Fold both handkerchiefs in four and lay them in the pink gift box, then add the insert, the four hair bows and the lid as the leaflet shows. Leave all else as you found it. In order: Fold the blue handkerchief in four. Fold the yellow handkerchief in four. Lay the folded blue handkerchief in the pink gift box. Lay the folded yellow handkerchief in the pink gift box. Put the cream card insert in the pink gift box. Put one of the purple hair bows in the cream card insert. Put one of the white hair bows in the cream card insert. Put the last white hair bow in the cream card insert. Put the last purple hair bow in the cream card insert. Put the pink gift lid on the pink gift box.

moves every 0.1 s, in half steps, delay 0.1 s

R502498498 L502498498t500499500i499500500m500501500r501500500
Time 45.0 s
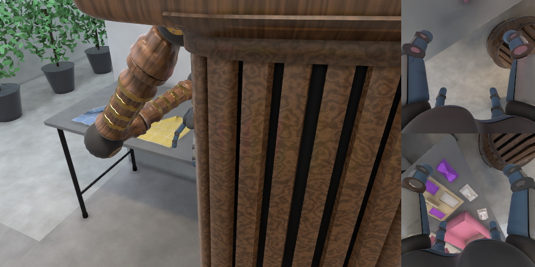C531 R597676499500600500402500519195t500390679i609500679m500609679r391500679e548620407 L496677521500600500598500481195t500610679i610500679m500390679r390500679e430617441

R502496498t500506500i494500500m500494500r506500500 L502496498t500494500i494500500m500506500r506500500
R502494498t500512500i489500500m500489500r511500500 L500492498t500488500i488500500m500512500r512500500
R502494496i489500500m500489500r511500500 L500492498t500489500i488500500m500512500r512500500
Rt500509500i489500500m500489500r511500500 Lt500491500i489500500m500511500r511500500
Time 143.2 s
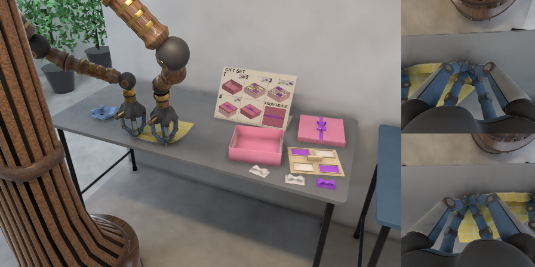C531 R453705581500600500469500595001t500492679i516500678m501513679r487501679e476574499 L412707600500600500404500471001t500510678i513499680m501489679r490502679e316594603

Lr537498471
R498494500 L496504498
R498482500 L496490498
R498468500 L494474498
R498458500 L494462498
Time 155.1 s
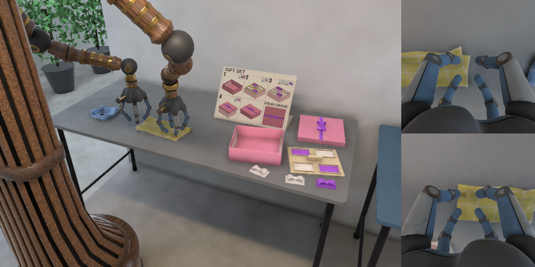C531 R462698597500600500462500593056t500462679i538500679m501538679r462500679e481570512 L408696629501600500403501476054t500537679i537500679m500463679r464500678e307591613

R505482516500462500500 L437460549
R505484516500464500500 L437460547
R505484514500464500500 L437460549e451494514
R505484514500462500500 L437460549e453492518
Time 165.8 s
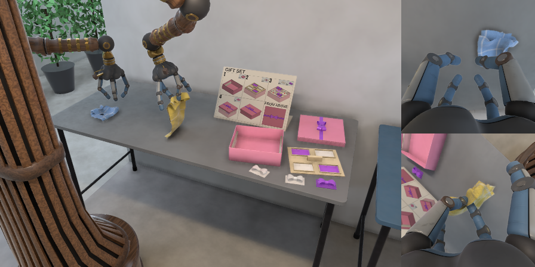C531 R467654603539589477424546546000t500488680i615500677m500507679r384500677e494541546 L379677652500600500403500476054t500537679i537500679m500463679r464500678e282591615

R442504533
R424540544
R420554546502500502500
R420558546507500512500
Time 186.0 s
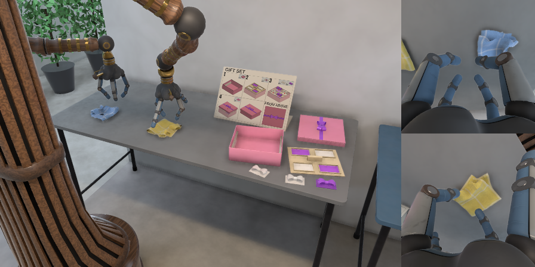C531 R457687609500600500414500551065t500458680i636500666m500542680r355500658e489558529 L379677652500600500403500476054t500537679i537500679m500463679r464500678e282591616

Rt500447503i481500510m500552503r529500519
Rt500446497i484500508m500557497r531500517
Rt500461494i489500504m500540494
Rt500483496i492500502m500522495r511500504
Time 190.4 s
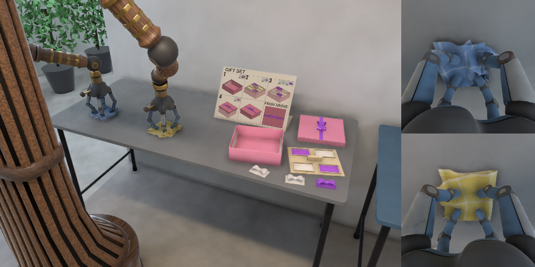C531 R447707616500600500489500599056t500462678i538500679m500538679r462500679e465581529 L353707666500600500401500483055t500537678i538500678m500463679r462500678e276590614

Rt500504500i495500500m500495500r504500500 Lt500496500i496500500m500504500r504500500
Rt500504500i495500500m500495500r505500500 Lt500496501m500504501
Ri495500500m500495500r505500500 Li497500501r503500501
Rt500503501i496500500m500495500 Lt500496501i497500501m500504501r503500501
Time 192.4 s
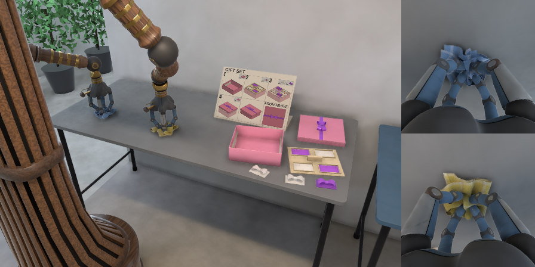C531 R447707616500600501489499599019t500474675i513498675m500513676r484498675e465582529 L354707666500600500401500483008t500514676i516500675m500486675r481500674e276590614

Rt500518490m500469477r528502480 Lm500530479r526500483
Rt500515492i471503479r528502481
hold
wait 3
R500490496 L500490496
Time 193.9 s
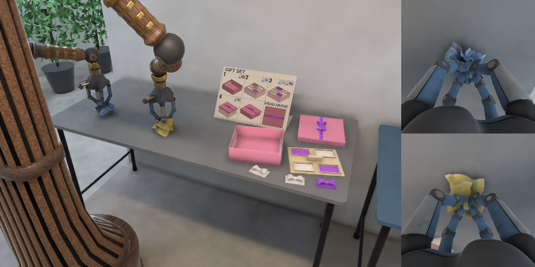C531 R447695616500600501489499599013t500479674i512497675m499511676r486498675e471578525 L354695666500600500401500483005t500513676i515500675m500488675r482501674e270590613

hold
Rt500514492
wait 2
Rr528502481
R500502498
R500514498
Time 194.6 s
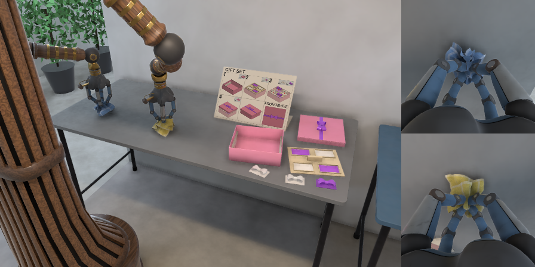C531 R448696616500600501489499599013t500479674i512497675m499511676r487498675e471578525 L354695666500600500401500483005t500513676i515500675m500488675r482501674e270590613

R498526498r528502480
R498534500
R498534500
R498532498
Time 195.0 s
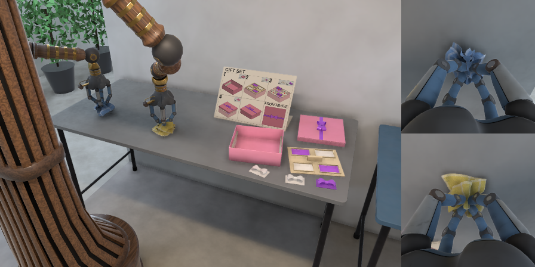C531 R447702616500600500489500599013t500479674i512497675m500511676r487498675e468580527 L354695666500600500401500483005t500513676i515500675m500488675r482501674e270590613

R500526498i471503479r527502480
R498516498t500504497i485503489m500485488r514502490
R498504498t500486502i514503500m500514499r487502500
Rt500474505i532503504m500535503r467502504
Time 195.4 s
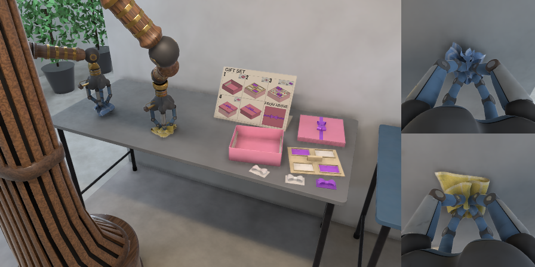C531 R447706616500600500489500599014t500478674i512497675m500512676r486498675e466581528 L353695666500600500401500483005t500513676i515500675m500488675r482501674e270590613

Rt500472506i537503505m500537504r463502505
Rt500483503i530502504m500530504r471501504
Rt500493501i514501501m500513501r488501501
Rm500504500r495501500
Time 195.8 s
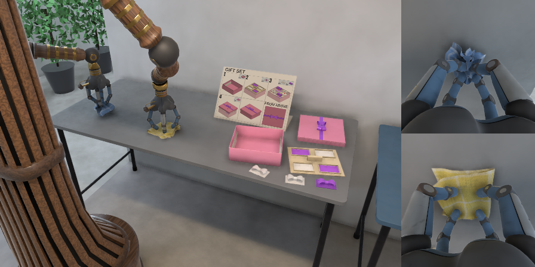C531 R447706616500600501489500599075t500452679i546500679m500547678r453500678e466581528 L354695666500600500401500483005t500513676i515500675m500488675r482501674e270590613

Rt500497501r497501501
hold
Ri502500501
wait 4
Ri502501500
hold
hold
hold
Rr499500500
Rr499500501
hold
hold
hold
Ri501501501r499500500
R500502498
R500506498t500498500
R498508498
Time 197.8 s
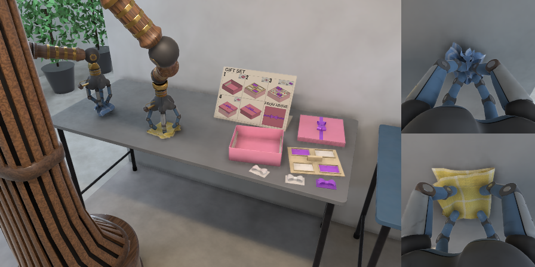C531 R447707616500600500489500599078t500451679i549500679m500549678r452500679e466581528 L353695666500600500401500483005t500513676i515500675m500488675r482501674e270590613

R498510498m500500501
R500510498
hold
R500512498t500503500i496500500m500496500r504500500
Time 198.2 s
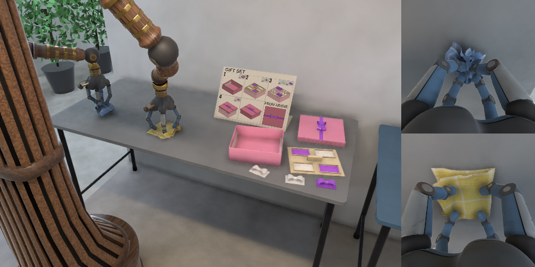C531 R447707616500600500489500599077t500451678i549500679m500548679r451500679e466581528 L353695666500600500401500483005t500513676i515500675m500488675r482501674e270589614

Ri495500500m500495500
Rt500504500r504500500
Rt500503500i496500500m500495500r504500500
Rt500503501i496500501r504500501
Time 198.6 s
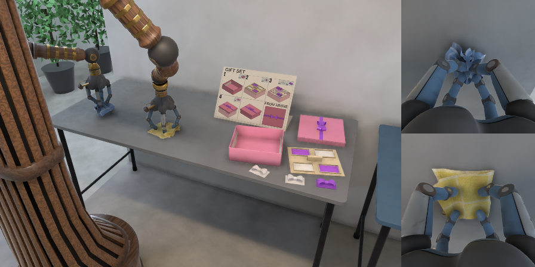C531 R447707616500600500489500599069t500455678i544500678m500543679r455500678e465581529 L353696666500600500401500483005t500513676i515500675m500488675r482501674e270590614

Rt500503501m500496501
Rt500503501i497500501m500496501r503500501
Rt500504500i496500500m500495500r504500500
Rt500505500i495500500m500495500r505500500
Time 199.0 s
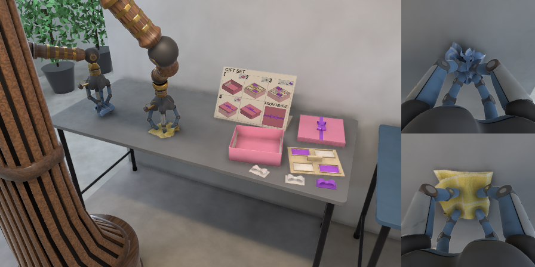C531 R447707616500600500489500599061t500458679i540500679m500539679r459500679e465581529 L353695666500600500401500483005t500513676i515500675m500488675r482501674e270590614

Rm500495500
Rt500504500i496500500m500495500r504500500
Rt500504500i496500500m500495500r504500500
Ri497500501m500496501
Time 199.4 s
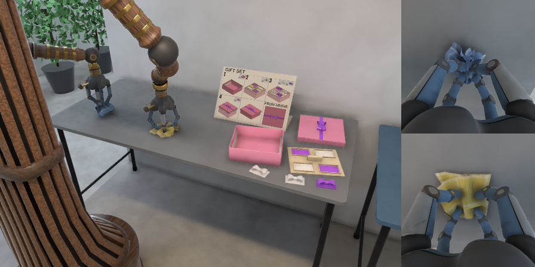C531 R448707616500600500489500599049t500464678i535500678m500533678r464500678e465581529 L353695666500600500401500483005t500513676i515500675m500488675r482501674e270590614

Rt500503501i497500501m500496501r503500501
Rt500503501i497500501m500496500r503500501
Rt500503501i496500501m500495500r504500501
Rt500504500i496500500m500495500r505500500
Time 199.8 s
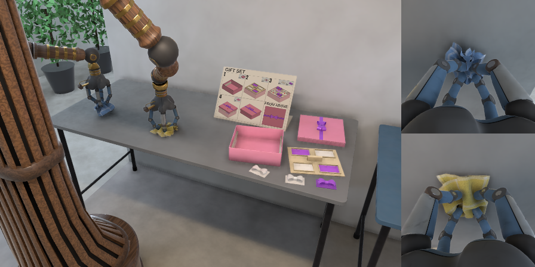C531 R448707616500600500489500599041t500468678i531500679m500528679r467500679e465581529 L353695666500600500401500483005t500513676i515500675m500488675r482501674e270589614

Rt500504500i496500500m500495500r505500500
Rt500504500i495500500m500495500r505500500
Rt500504500m500495500r505500500
Rt500504500i496500500m500495500r505500500
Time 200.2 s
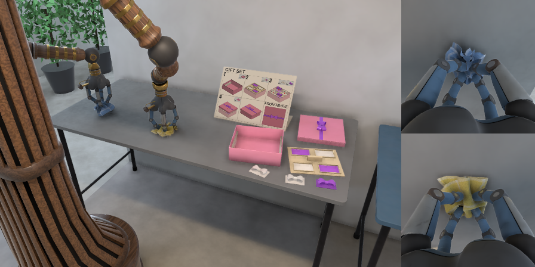C531 R448707616500600500489500599032t500472678i526500679m500523679r471500679e465581529 L353695666500600500401500483005t500513676i515500675m500488675r482501674e270590614

Rt500504500i496500500m500495500r505500500
Rt500504500i496500500m500495500r505500500
Rt500504500i496500500m500495500r499500500
Rt500504500i495500500m500494500r499500500
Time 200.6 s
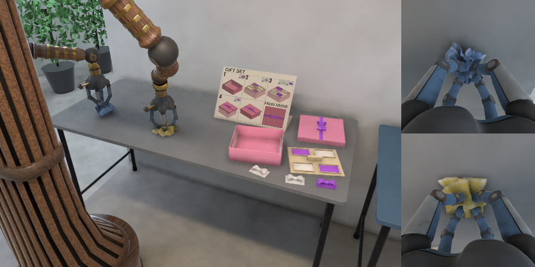C531 R448707616500600501489499599023t500476679i524500679m499519679r475500679e466581528 L353695666500600500401500483005t500513676i515500675m500488675r482501674e270589614

R498512496t500503498i494500497m501493496r507500497
Rt500513493i480501489m501480488r522500489
Rt500522487i469501479m501468477r535500479
Rt500523486i467501477m501466475r535500477
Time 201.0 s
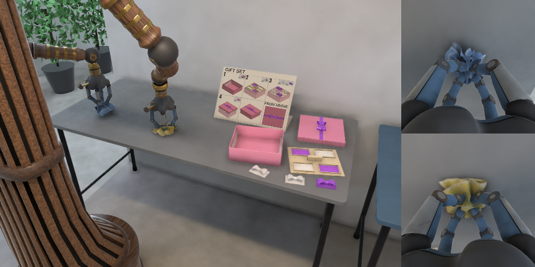C531 R447707616500600501489499599011t500482676i517499676m500513676r482500675e465582528 L354695666500600500401500483005t500513676i515500675m500488675r482501674e270590614

Rt500520488i470501480m500468477r530500480
hold
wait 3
R498492496
R498476496
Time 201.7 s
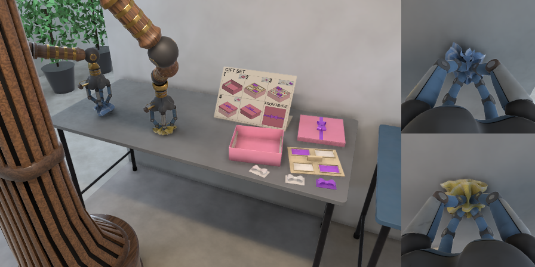C531 R447707616500600501489499599010t500483676i516499676m500512676r483500675e466582528 L353695666500600500401500483005t500513676i515500675m500488675r482501674e270590613

R500464498e518486497
R500456498
R500458498
R498466498
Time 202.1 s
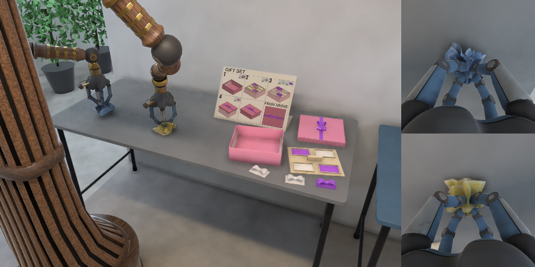C531 R448698616500600501489499599009t500483675i516498676m501512676r484499675e470579525 L354695666500600500401500483005t500513676i515500675m500488675r482501674e270589613

R498482498
hold
hold
hold
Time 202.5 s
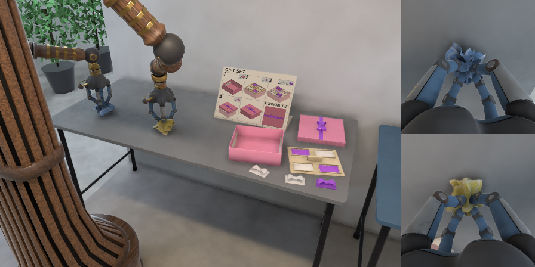C531 R447696616500600501489499599009t500483675i516498676m501512676r484499675e471578525 L354695666500600500401500483005t500513676i515500675m500488675r482501674e270589613

R498498498
hold
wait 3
R500476498 L498476498
R500452498 L498454498
